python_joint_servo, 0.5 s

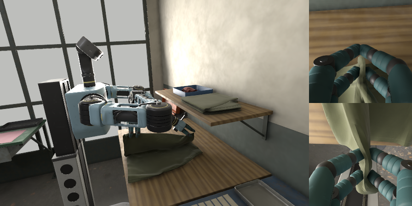R joints 86 37 -87 137 -83 84 11, 244 -48 192, -18 12 -98, -3 -99 -12, 1, tips 18 0 130, 19 17 130, -19 16 130, -19 -1 130. L joints 83 14 -110 82 -151 56 2, 630 3 104, 76 -8 -64, -11 -99 0, 0, tips 19 4 131, 19 -5 133, -19 -6 132, -19 10 131. Torso joints 660. Base. Camera 161 -908 589, 24 94 -25, 96 -27 -8
right.servo_j([1.502, 0.646, -1.513, 2.398, -1.444, 1.469, 0.191])
right.gripper.move(0.001)
right.move_thumb(0.018, 0.000, 0.130)
right.move_index(0.019, 0.017, 0.130)
right.move_middle(-0.019, 0.016, 0.130)
right.move_ring(-0.019, -0.001, 0.130)
left.servo_j([1.442, 0.247, -1.915, 1.437, -2.631, 0.984, 0.043])
left.gripper.move(0.000)
left.move_thumb(0.019, 0.004, 0.131)
left.move_index(0.019, -0.005, 0.133)
left.move_middle(-0.019, -0.006, 0.132)
left.move_ring(-0.019, 0.010, 0.131)
torso.move(0.660)
base.move(0.000, 0.000, 0.000)

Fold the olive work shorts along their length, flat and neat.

right.servo_j([1.401, 0.881, -1.563, 2.444, -1.478, 1.412, -0.001])
right.gripper.move(0.000)
right.move_thumb(0.018, 0.020, 0.117)
right.move_index(0.019, -0.013, 0.113)
right.move_middle(-0.019, -0.015, 0.113)
right.move_ring(-0.019, 0.028, 0.109)
left.servo_j([1.414, 0.189, -1.919, 1.370, -2.638, 0.951, 0.028])
left.move_thumb(0.019, -0.019, 0.117)
left.move_index(0.019, 0.031, 0.107)
left.move_middle(-0.019, 0.028, 0.107)
left.move_ring(-0.019, -0.023, 0.110)
